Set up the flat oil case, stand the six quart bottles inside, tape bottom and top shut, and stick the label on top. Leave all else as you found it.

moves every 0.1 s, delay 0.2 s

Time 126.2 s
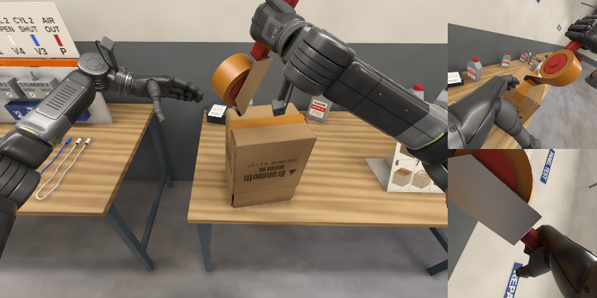C543 R530526377543507590413477543010t503515626i521541565m505540565r490535562l480534561e601557302 L474570367569548446438502422096t515523617i521384618m504383619r488383616l471386595e405567301 E500543

R448490481507491497500
R459491484506493498500
R471494488504495499500
R485496493502497500500
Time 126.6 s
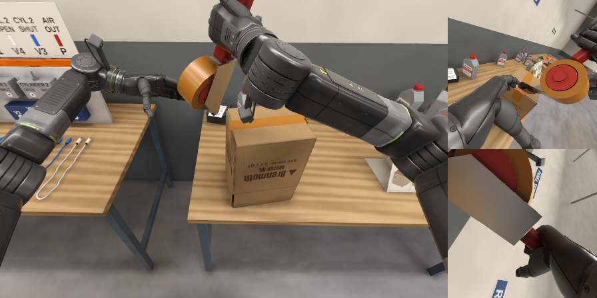C543 R509522371532495595407478530010t503515626i521541565m505540565r490535562l480534561e589556308 L470569368569542441435500424096t515523617i521384618m504383619r488383616l471386595e408566303 E500543

hold
hold
hold
hold
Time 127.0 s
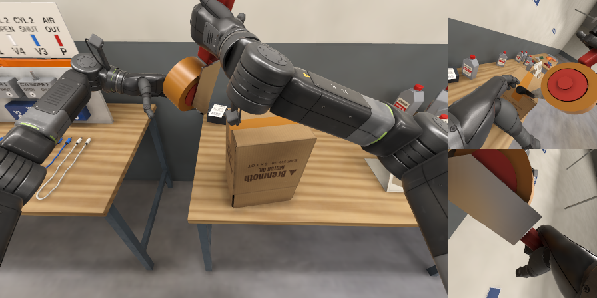C543 R502521369528492596406478526010t503515626i521541565m505540565r490535562l480534561e584556310 L470569368569542441435500424096t515523617i521384618m504383619r488383616l471386595e408566303 E500543

hold
hold
R503499499 L502499498
R504499499499500500500 L504499498
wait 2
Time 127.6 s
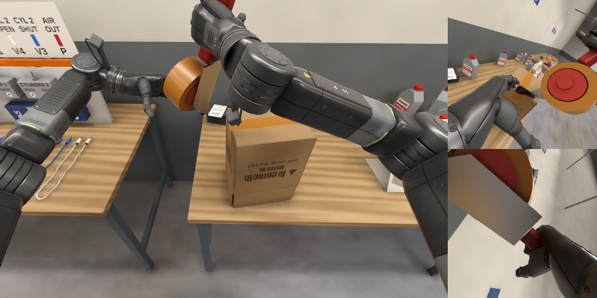C543 R503522369528492596406478526010t503515626i521541565m505540565r490535562l480534561e585556310 L470569368569542441435500424096t515523617i521384618m504383619r488383616l471386595e408566303 E500543

hold
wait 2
B501496500
B503491500
B505485500
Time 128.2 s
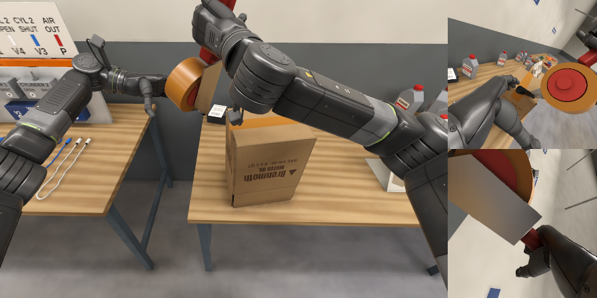C543 R503522369528492596406479526010t503515626i521541565m505540565r490535562l480534561e585555310 L471569368569542441435500424096t515523617i521384618m504383619r488383616l471386595e408567303 E500543

B506480500
B507474500
B509469499
B510464499
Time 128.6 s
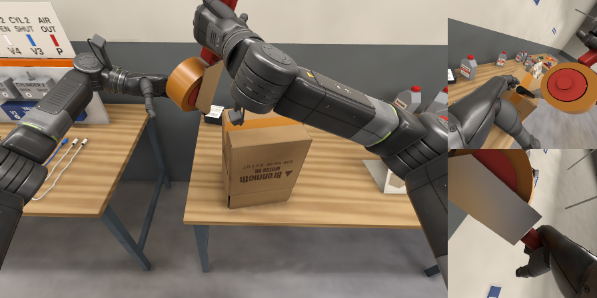C543 R504522369528492596406479526010t503515626i521541565m505540565r490535562l480534561e587556310 L471569368569542441435500424096t515523617i521384618m504383619r488383616l471386595e409566303 E500543

B512460499
B513456500
B515451499
B516447499
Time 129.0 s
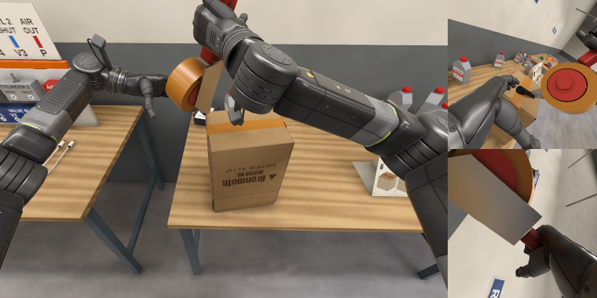C543 R504522369528492596406479526010t503515626i521541565m505540565r490535562l480534561e586556310 L471569368569542441435500424096t515523617i521384618m504383619r488383616l471386595e408566303 E500543

B517443499
B517440500
B518437499
B519434499
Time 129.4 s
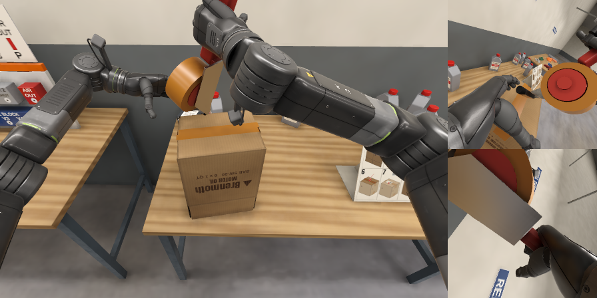C543 R504522369528492596406479526010t503515626i521541565m505540565r490535562l480534561e586556310 L471569368569542441435500424096t515523617i521384618m504383619r488383616l471386595e409566303 E500543

B520432499
B521430499
B521428499
B522426499
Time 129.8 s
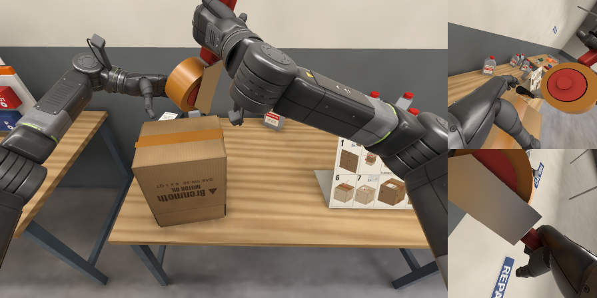C543 R503522369528492596406479526010t503515626i521541565m505540565r490535562l480534561e585556310 L471569368569542441435500424096t515523617i521384618m504383619r488383616l471386595e408567303 E500543

B522427499
B522427499
B521426499
B521426499
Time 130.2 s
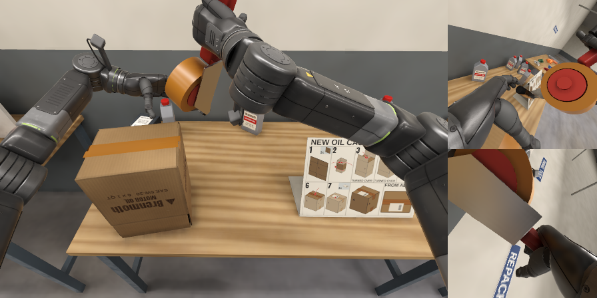C543 R503522369528492596406479526010t503515626i521541565m505540565r490535562l480534561e585555310 L471569368569542441435500424096t515523617i521384618m504383619r488383616l471386595e408567303 E500543

B521428499
B521430499
B521431499
B520433499
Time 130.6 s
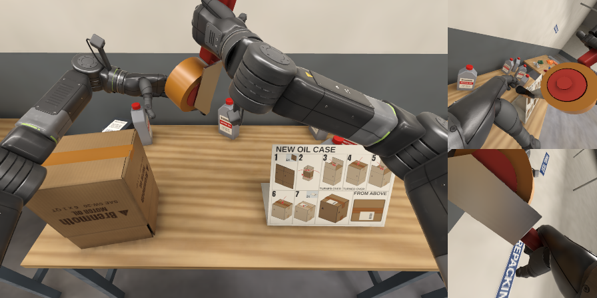C543 R503522369528492596406479526010t503515626i521541565m505540565r490535562l480534561e585555310 L471569368569542441435500424096t515523617i521384618m504383619r488383616l471386595e407567303 E500543

B519434499
B518438499
B517442499
R499498498 B516445500
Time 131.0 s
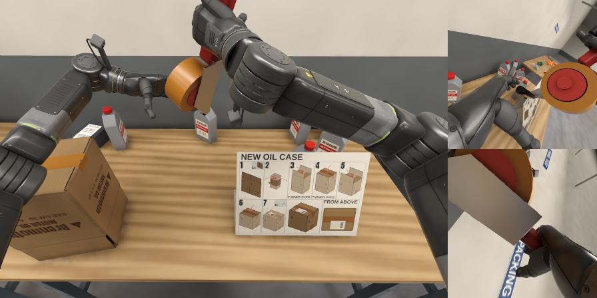C543 R503522369528492596406479526010t503515626i521541565m505540565r490535562l480534561e585555309 L471569367569542441435500424096t515523617i521384618m504383619r488383616l471386595e408566303 E500543

B515449500
B514452500
B513457499
B512462499
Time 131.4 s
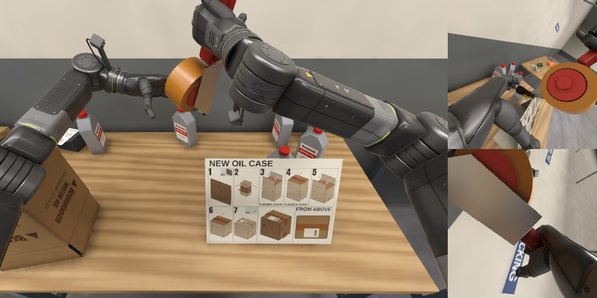C543 R503522369528492596406479526010t503515626i521541565m505540565r490535562l480534561e585555310 L471569367569542441435500424096t515523617i521384618m504383619r488383616l471386595e407567303 E500543

B510467499
B508471500
B507477500
B505482500
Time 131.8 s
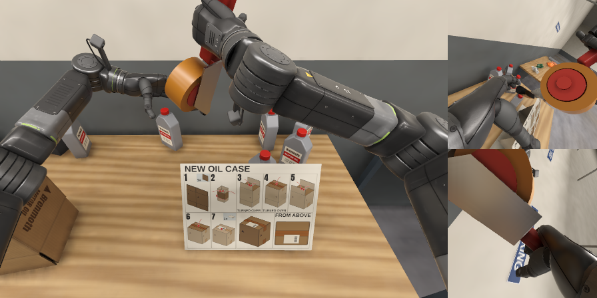C543 R503522369528492596406479526010t503515626i521541565m505540565r490535562l480534561e584555309 L471569367569542441435500424096t515523617i521384618m504383619r488383616l471386595e407567303 E500543

B503488500
B502493500
hold
hold
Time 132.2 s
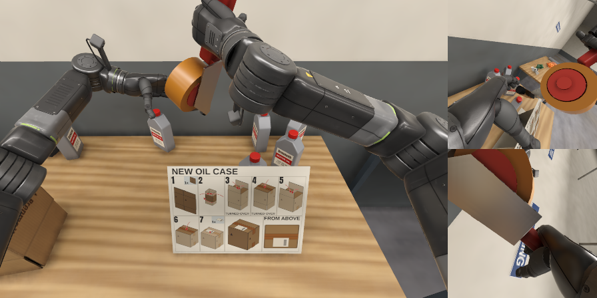C543 R503522369528492596406479526010t503515626i521541565m505540565r490535562l480534561e584555309 L470569367569542441435500424096t515523617i521384618m504383619r488383616l471386595e407567302 E500543

hold
hold
hold
hold
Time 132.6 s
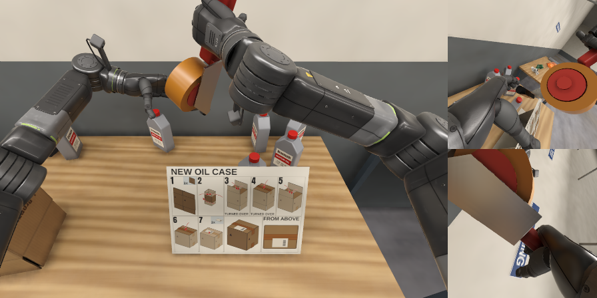C543 R503522369528492596406479526010t503515626i521541565m505540565r490535562l480534561e585555310 L471569368569542441435500424096t515523617i521384618m504383619r488383616l471386595e408567303 E500543

R501504499 L499498499
R499511498 L496498499
R497523498 L492498500
R495531499 L490498500
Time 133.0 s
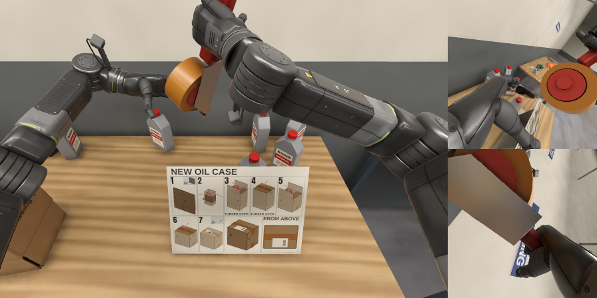C543 R503522369528492596406479526010t503515626i521541565m505540565r490535562l480534561e585556310 L470569368569542441435500424096t515523617i521384618m504383619r488383616l471386595e408566303 E500543

R494540499 L491498500
R494542499 L494498499500499501500
R495542498e501528494 L497498499
R496538499e500524494
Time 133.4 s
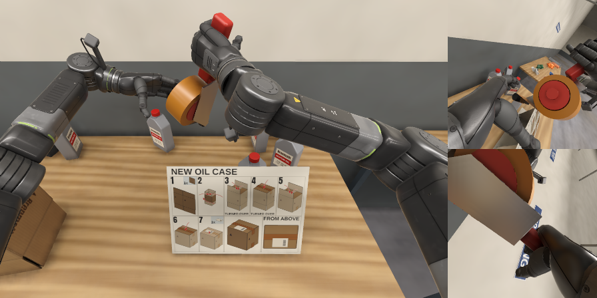C543 R501534369528492596406479526010t503515626i521541565m505540565r490535562l480534561e585564309 L467569368569542441435500424096t515523617i521384618m504383619r488383616l471386595e408566303 E500543

R497530499499499502500e500518495
R498520499
R499509498
hold
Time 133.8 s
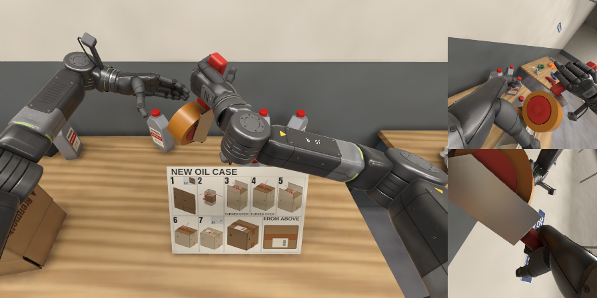C543 R499549369528492596406479526010t503515626i521541565m505540565r490535562l480534561e584573307 L466569368570543442436500423096t515523617i521384618m504383619r488383616l471386595e407565303 E500543

hold
hold
L507503493499500499500
L513507488
L519511482498500499500
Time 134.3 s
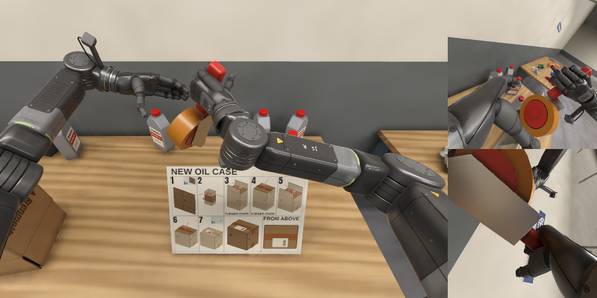C543 R499552369527492596406478525010t503515626i521541565m505540565r490535562l480534561e584575306 L466569368570543442436500423096t515523617i521384618m504383619r488383616l471386595e407565303 E500543

L521512479498499499500
L522513479
L521511481
L518508485
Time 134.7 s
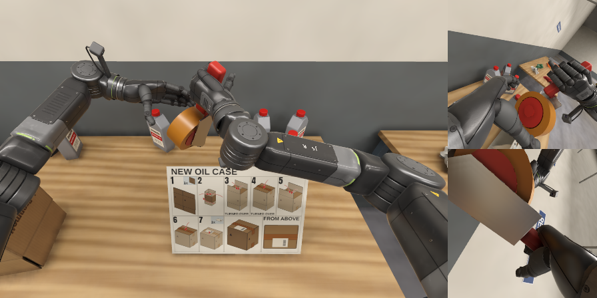C543 R499552369527492596406478525010t503515626i521541565m505540565r490535562l480534561e584575306 L472573363570540441436499423096t515523617i521384618m504383619r488383616l471386595e404571299 E500543

L515506488
L509503492
hold
hold
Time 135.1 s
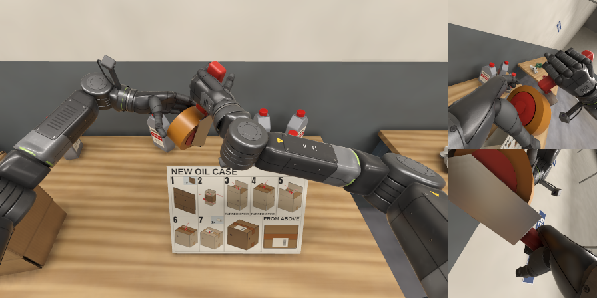C543 R499551369527492596406478525010t503515626i521541565m505540565r490535562l480534561e584575306 L478577357571540441437499423096t515523617i521384618m504383619r488383616l471386595e401576296 E500543

hold
Lt500495503i500504503m500505503r500506503l500505504
hold
Li500505503m500505503r500505503l501505503
Lt500495503i500506504m500505503r500504503l501505503
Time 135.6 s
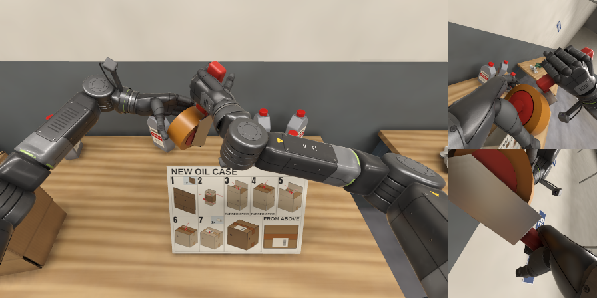C543 R499552369527492596406478525010t503515626i521541565m505540565r490535562l480534561e584575306 L479577357571540441437499423096t515522618i521384618m504384620r488384616l471387596e401576296 E500543

Lt500494503i500506503m500505503r500504502l500504503
Lt500497501i500506503m500505502r500505502l500504503
Lt501499500i500502501m500505501r500505501
Lm500505500l500503502
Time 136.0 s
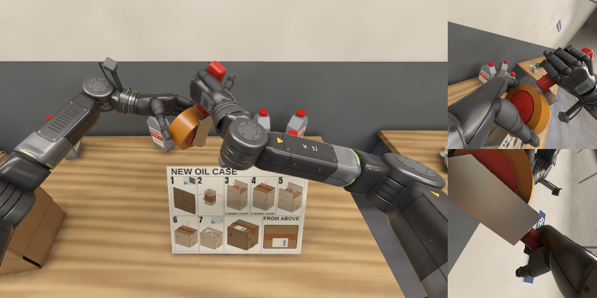C543 R499552369527492596406478525010t503515626i521541565m505540565r490535562l480534561e584575306 L479577357571540441437499423096t514517621i521390622m504391624r488391621l472394601e401576296 E500543

Lm500505500r500506500
Ri500502498m500501499r500504496 Lm500505500r500505500l500502501
Ri499504498 Lt500489503i500508503m500502501r500504500l500503502
Rm500502498 Lt500471505i500517505m500507501
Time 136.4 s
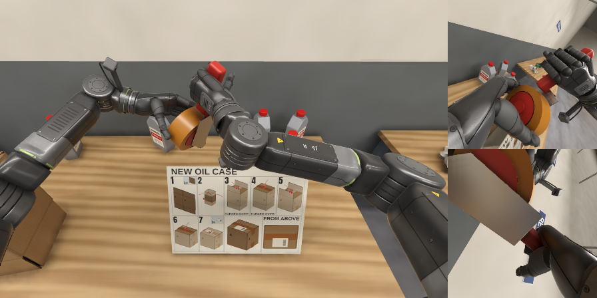C543 R499552369527493596406478525008t503517626i521541565m505540565r490535562l480534561e584575306 L479577357571540442437499423096t515517621i521390623m504397625r488397621l472397603e401576296 E500543

Ri499503496m500502496r499502494 Lt501453503i499527506m500513501
Ri500502494m500502495r499502493 Lt501450501i499530506m500517500r500509501
Ri501501493m501502494r499501491
Lm500518500
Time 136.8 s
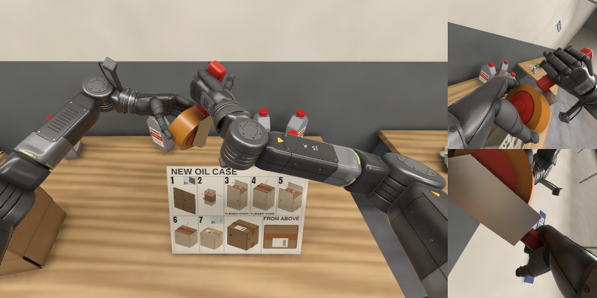C543 R499552369527493596406479525011t503516626i520542566m505540565r490536562l480534561e584575306 L479577357571540442437499422096t515512622i522392623m504396625r488399621l472402605e401576296 E500543

Li498529505r501510501
Ri500501498m499500499r500504496
Ri500502497m499500498
R500498498501501501500t500504500r500501497l502500497
Rt500501500i500500498m500500498r500500498l500500498 Lt502453500i497527505m501520500
Rt500499500i500500499m501500499r500499499l499500500
Rm501501499r499500499
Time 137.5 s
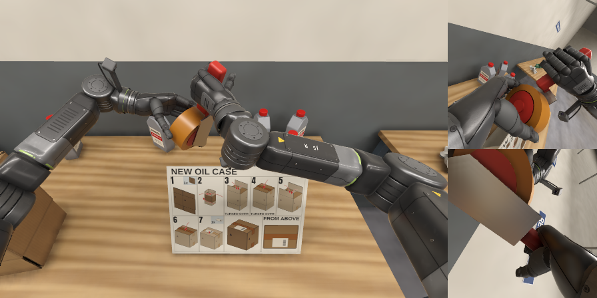C543 R499552369527492596405479525010t503515626i520542566m505540566r491536563l480534561e585575306 L479577357571539442437500423096t515512623i522393624m504395625r487399621l472402606e401576296 E500543

Rt499500501i500501500m500502500r499501499l500501500
Rt499500500m500502500r499502499l499501500
Rt504493500i500499518m499504522r499504522l499504519
Rt510487499i501525551m499524548r498526548l495525542
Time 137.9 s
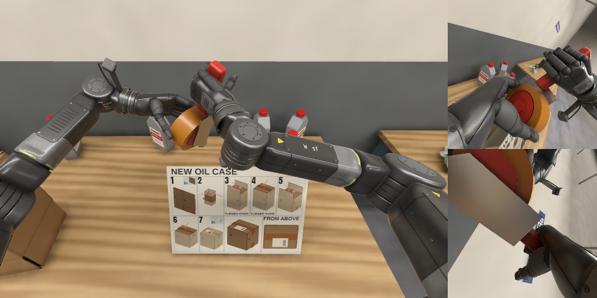C543 R499551369527491596406479525018t502508626i520541567m506540567r490535564l479534563e584575306 L479577357571539442437500423096t515512623i522393623m504395625r487399621l472402606e401576296 E500543

Rt510482497i501552555m499554552r497552552l495551542
R501500499499500500500t508484497i501565532m499562533r497561533l492564517 Lt500455501i498529506r503511502
Rt507489497i499541506m499536510r499546509l496541499
Rt505493498i499514498m500518501r501521500l501518494
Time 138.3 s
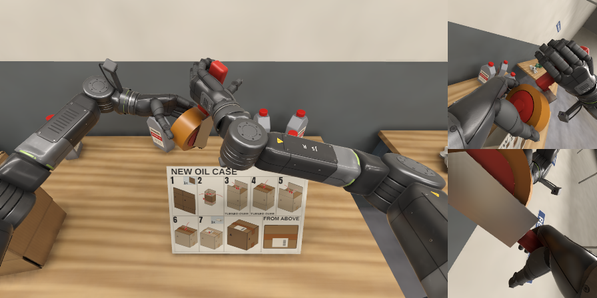C543 R499551369527491596406478525070t512492624i522578625m505577622r487572619l473572610e584575306 L479577357571539441437499423096t517511623i521392623m503395625r486399621l472402606e401577296 E500543

Ri500503499r501509499l501507497
Rt501499500l500505497 Lt498455500i498528505m502519500r503509501
hold
Rt499502501
